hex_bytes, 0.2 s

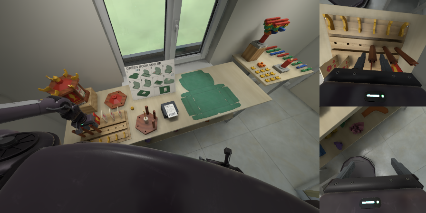R 294 681 49, 7 94 33, 97 0 -22, 110. L -454 689 257, 0 100 0, -95 0 -30, 42. Base. Camera 821, 0 85 52, 100 0 0

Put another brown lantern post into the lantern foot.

8008008008008008000008047FB7FE800800800FB6800800800
